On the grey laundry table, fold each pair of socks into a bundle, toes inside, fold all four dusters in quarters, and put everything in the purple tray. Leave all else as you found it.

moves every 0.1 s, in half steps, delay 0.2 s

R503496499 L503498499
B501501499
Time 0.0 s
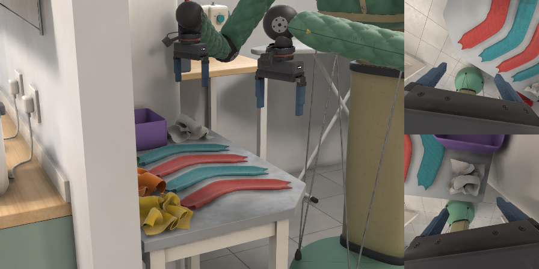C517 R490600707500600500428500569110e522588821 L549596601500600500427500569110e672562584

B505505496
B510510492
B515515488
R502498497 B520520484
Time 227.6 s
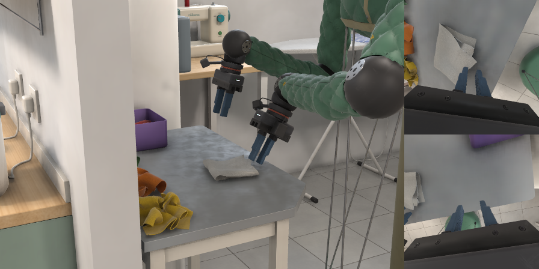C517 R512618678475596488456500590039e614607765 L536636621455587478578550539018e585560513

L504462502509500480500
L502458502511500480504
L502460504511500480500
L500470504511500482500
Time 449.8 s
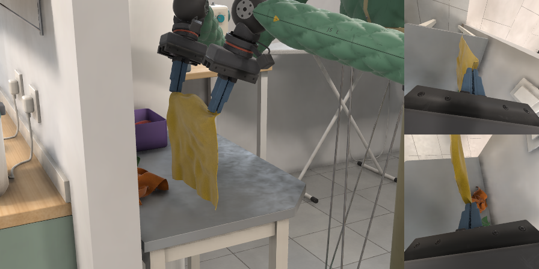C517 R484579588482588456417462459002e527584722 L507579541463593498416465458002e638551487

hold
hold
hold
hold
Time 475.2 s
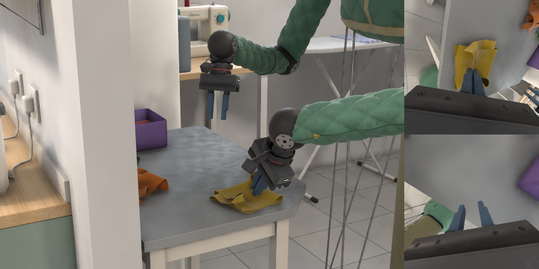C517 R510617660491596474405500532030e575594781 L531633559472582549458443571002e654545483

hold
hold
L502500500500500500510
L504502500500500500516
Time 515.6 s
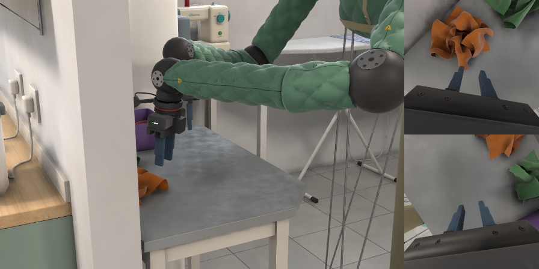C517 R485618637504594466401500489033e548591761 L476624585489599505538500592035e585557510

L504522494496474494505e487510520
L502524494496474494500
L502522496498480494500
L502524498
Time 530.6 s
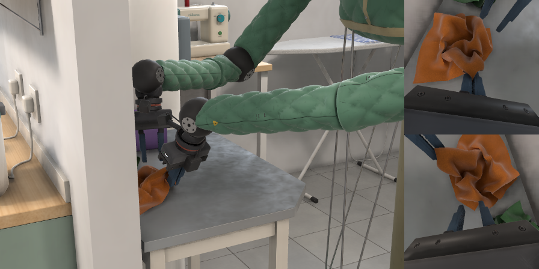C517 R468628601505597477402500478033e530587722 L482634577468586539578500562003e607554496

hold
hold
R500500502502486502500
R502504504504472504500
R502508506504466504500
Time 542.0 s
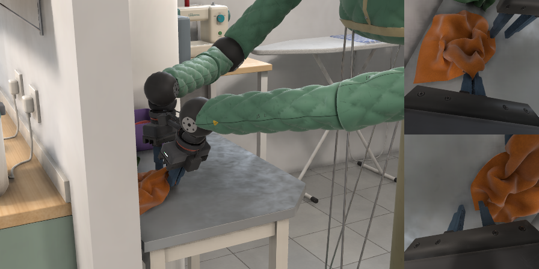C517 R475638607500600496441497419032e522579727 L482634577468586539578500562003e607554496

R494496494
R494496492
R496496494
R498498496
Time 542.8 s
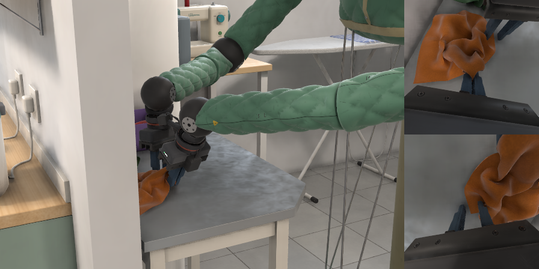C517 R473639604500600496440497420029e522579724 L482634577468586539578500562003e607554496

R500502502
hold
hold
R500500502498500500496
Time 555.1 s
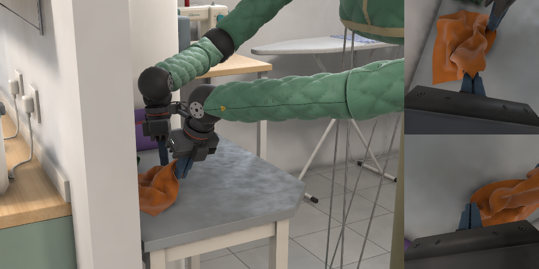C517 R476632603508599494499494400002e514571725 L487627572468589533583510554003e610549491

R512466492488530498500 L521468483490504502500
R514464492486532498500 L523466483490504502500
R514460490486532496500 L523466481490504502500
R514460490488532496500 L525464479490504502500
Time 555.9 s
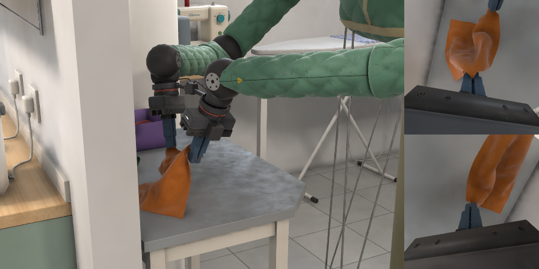C517 R481617598507596474455479413002e521577731 L496614562467592522586519548003e618539483

R508460494486532496500 L517462483490504502500
R508460494488530496500 L515464484490504502500
R506458494492522500500 L512462486492502502500
R504460496496516502500 L510462486494500502500
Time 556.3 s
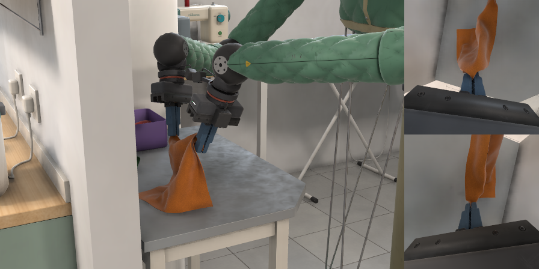C517 R482609596502593464435474429002e525581732 L500606558467593516587524544003e621533480

R504458496496512504500 L508460486494498502500
R502456496496510504500 L508460486494498502500
R502452496496512502500 L508456488494498502500
R502452496496512502500 L508456490
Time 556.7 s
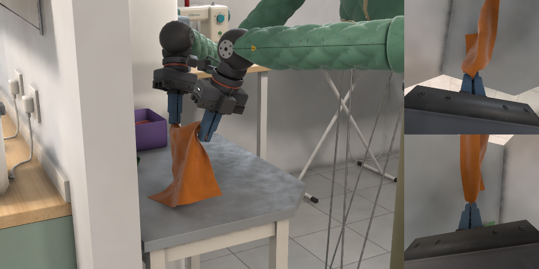C517 R483600595496592460428470438002e526582732 L502598554465593511586527543003e623529478

R502454498496512502500 L508456488496500502500
R500454498496512504500e497498480 L508458488494500502500
R500458498498512504500e497500480 L506462492494498502500
R500460498498512502500e495498480 L506462492494498502500
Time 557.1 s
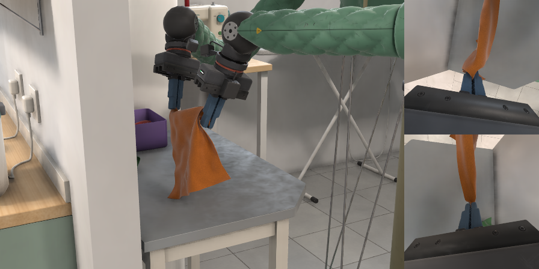C517 R483591594491591458423467445002e525582731 L503589551464593508585530543003e626524476

R500462498496512502500 L506466492494500502500
R502466498496512504500 L506468494494500502500
R502474500496512504500 L506474496494498502500
R500478500496510502500 L504480498496498502500
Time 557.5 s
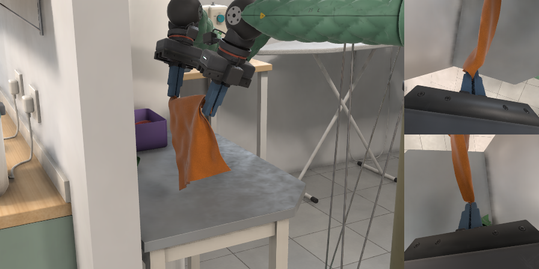C517 R483583593486589457419465453002e525582728 L504583549463593503585532542003e627521474

R500486502498506502500 L502488500
L502494502498500500500
hold
hold
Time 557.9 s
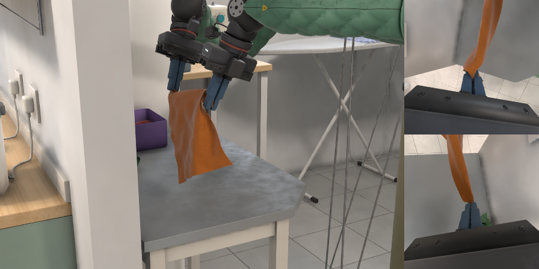C517 R483579592481588457417462458002e525582727 L505579548462592501584534542003e627520474

hold
hold
hold
R502496504
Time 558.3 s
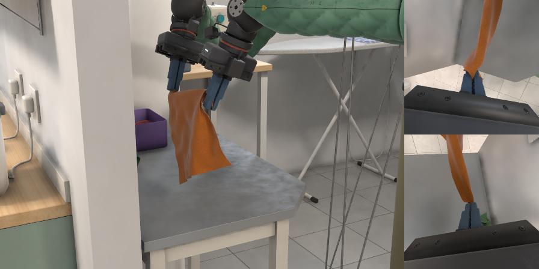C517 R483579592481588457417462458002e525582727 L505579548462593500584534542003e627520474

L502496504
hold
hold
hold
hold
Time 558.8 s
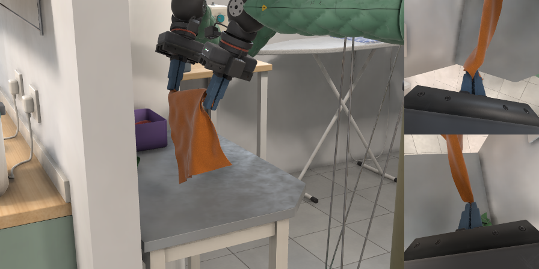C517 R483579593481588457417462458002e525582727 L505579549462593500584534542003e627520474

hold
hold
hold
hold
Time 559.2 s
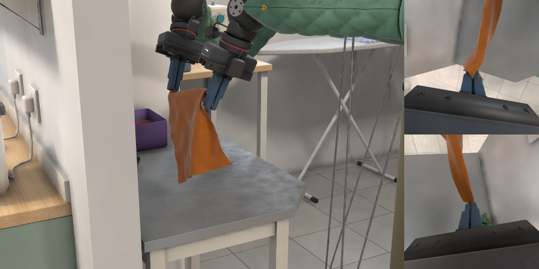C517 R483579593481588457417462458002e525582727 L505579549462593500584534542003e627520474

hold
L502506500
L504516498
R502496504 L504522498
L504526498
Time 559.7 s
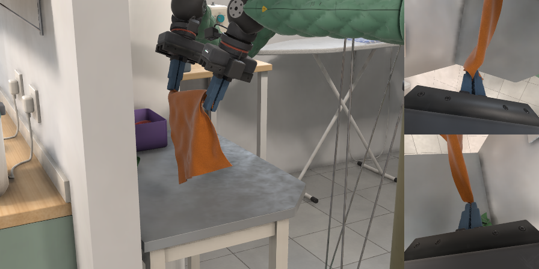C517 R483579593481588457417462458002e525582727 L505581548462593500584534542003e627520474

R500498506 L504530496
R500498506 L504532496
L504536496
R500496504 L504536496
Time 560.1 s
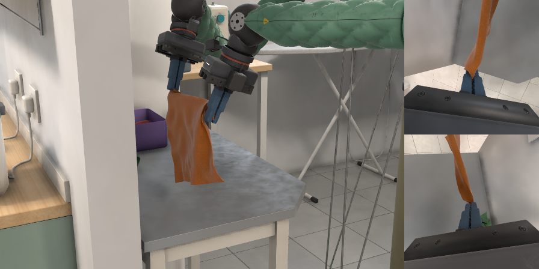C517 R483579593481588457417462458002e525582728 L505587547462593500584534542003e628522474

R500496506 L504534494e496508504
L504532494
R500496508 L504530494
L506528494
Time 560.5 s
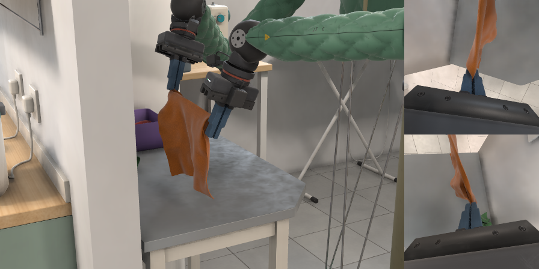C517 R483579593482588457417462458002e525582728 L506595546462592501584534542003e629524475

R498496508 L506522494
L504516494
hold
hold
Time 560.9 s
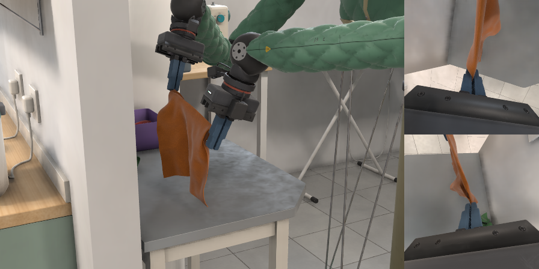C517 R483580593482588456417462458002e525582728 L506601545462592501584534542003e630526475

hold
hold
hold
hold
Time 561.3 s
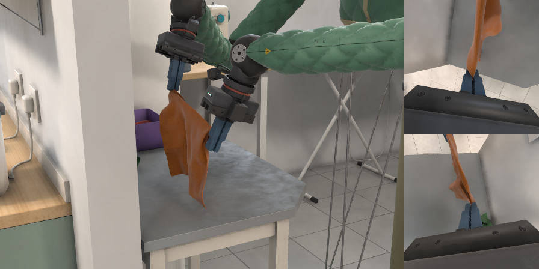C517 R483580593482588456417462458002e525582728 L506602545462592501584534542003e630526475

hold
hold
hold
hold
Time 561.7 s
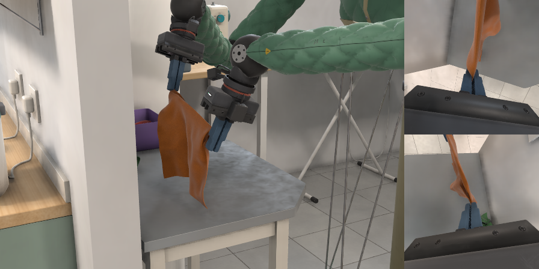C517 R483580593482588456417462458002e525582728 L506602545462592501584534542003e630526475

hold
hold
hold
hold
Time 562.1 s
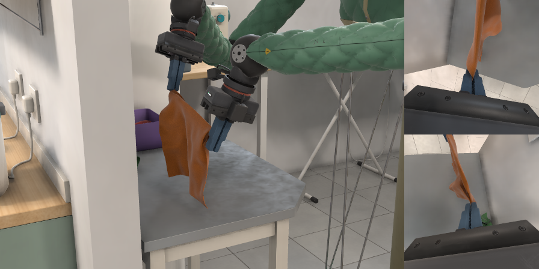C517 R483580593482588456417462458002e525582728 L506602545462592501584534542003e630526475

hold
hold
hold
hold
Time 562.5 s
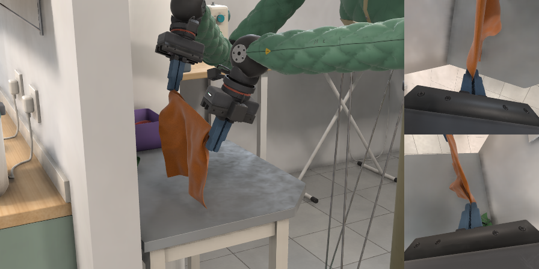C517 R483580593482588456417462458002e525582728 L506602545462592501584534542003e630526475

hold
hold
L502496502
L500492508
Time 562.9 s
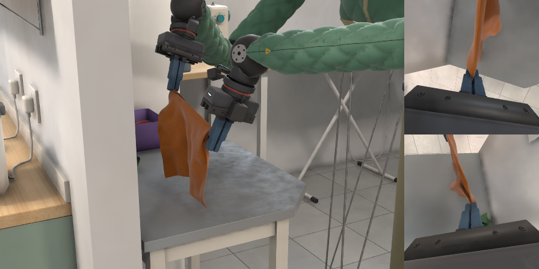C517 R483580593482588456417462458002e525582728 L506602545462592501584534542003e630526475

L498490512
L496488514
L494488514
L496488514
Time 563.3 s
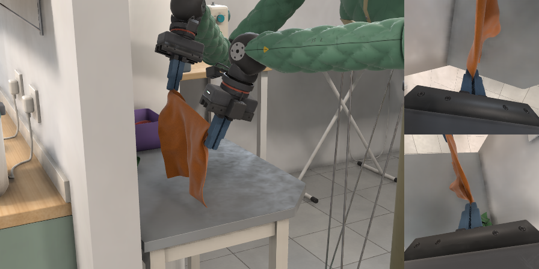C517 R482579594482588457417462458002e525582728 L505601547462592501584534542003e628526476

L498492510
hold
hold
hold
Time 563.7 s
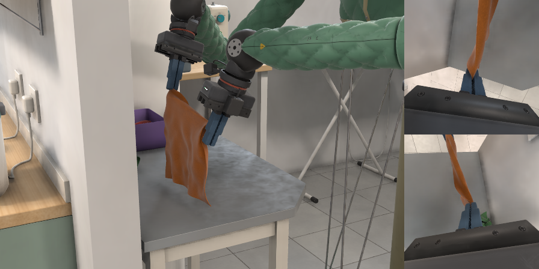C517 R482579594481588457417462458002e525582728 L504600549462593500584534542003e626527476

hold
hold
hold
hold
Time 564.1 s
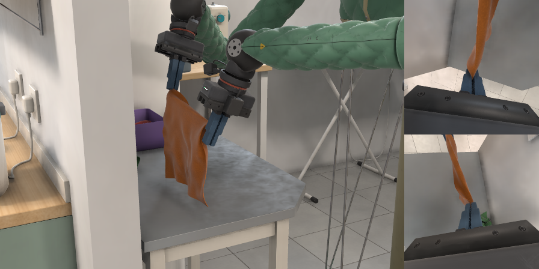C517 R482579594481588457417462458002e525582728 L504600549462592500584534542003e626527476

hold
hold
hold
hold
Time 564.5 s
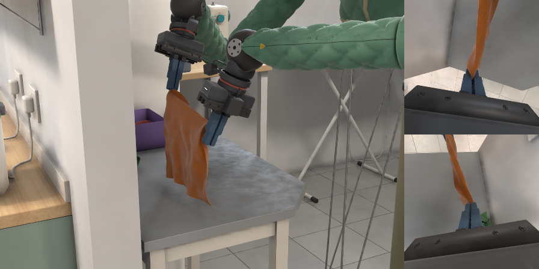C517 R482579594481588457417462458002e525582729 L504600549462593500584534542003e626527476

hold
hold
hold
hold
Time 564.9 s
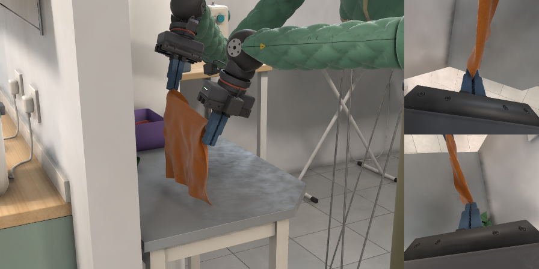C517 R482579594481588457417462458002e525582729 L504600549462592500584534542003e626527476

hold
hold
hold
hold
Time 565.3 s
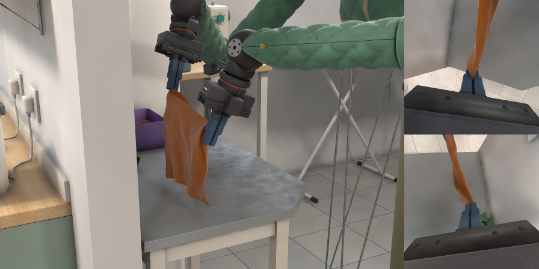C517 R482579594481588457417462458002e525582729 L504600549462593500584534542003e626527476

hold
hold
hold
hold
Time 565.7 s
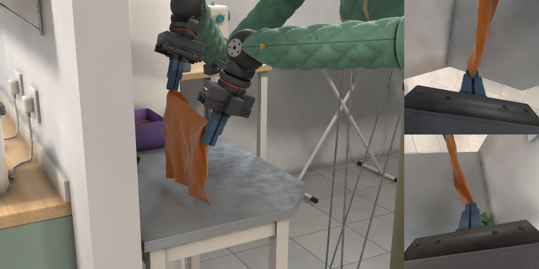C517 R482579594481588457417462458002e525582729 L504600549462593500584534542003e626527476

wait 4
R506500502 L506500502
R508504502 L510504502
R512508502 L512508502
R516510503 L514510502
R520510503 L518512503
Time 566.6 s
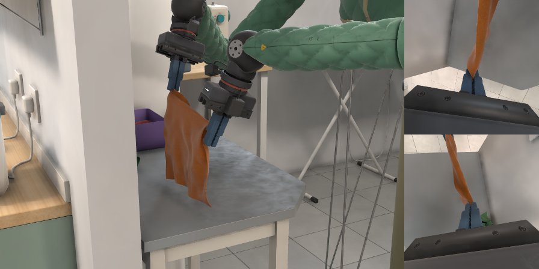C517 R483580594481588457417462458002e526582729 L505600549462593500584534542003e627527476

R522510505 L522512505
R524512509 L526512509
R528512511 L528512509
R532514511 L532514511
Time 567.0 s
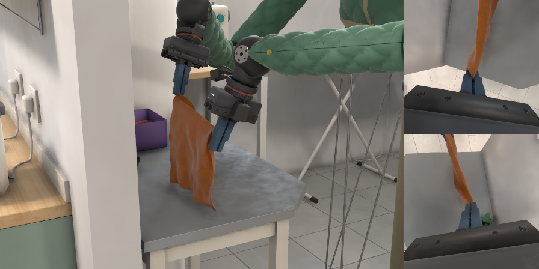C517 R486583594481588457417462458002e528584730 L508603549462593500584534542003e630528476

R534516513 L534516511
R534518513 L534518513
R532518513 L532518513
R531522515 L531522515500500502500
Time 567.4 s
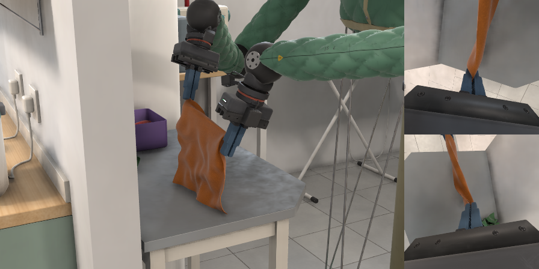C517 R493586596481588457417462458002e531586733 L515607551462592500584534542003e633528476

R531522515 L531524517
R533528517e528518513 L533528517
R533532517 L533530515498500502500
R535532517 L531532515
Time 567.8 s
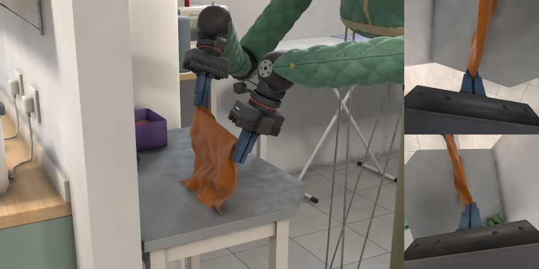C517 R499591598481588457417462458002e536589737 L521612553461592500584535542003e637530476

R535534519 L531532515498500502500
R533534519 L531530517
R533534519500500498500 L531532517500500504500e506510504
R533532519500500494500 L531530517498500504500
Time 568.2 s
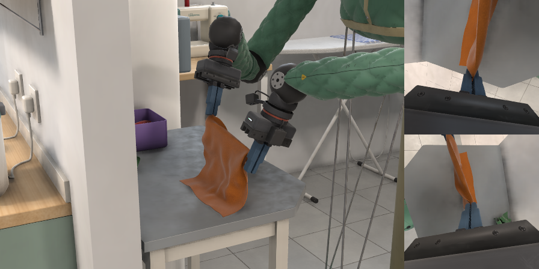C517 R507599602481588457417462458002e542592742 L528619556460592499583537542003e640533477

R535536519502500490500 L531528517498500504500
R535536519502500490500 L531528519498500504500
R537538519502500488500 L531530517498500504500
R537536519504498488500 L531528515498500504500
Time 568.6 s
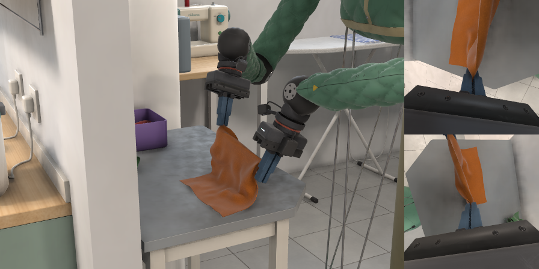C517 R514607605485589458416466458002e548595747 L534627559458591498582539541003e643535478

R533532517504498488500 L528524515498500506500
R527526515502500488500 L524520513
R520520513502500488500 L518514511498500504500
R510510508 L510506506
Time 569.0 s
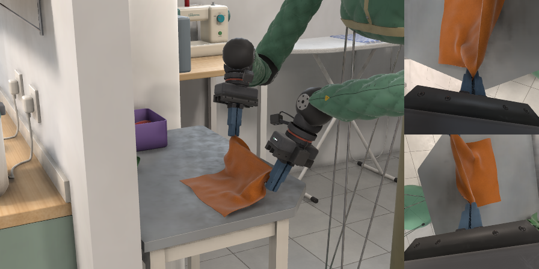C517 R520614609492591460414473457002e552597750 L540632562455589497581542541003e646538479

hold
hold
hold
hold
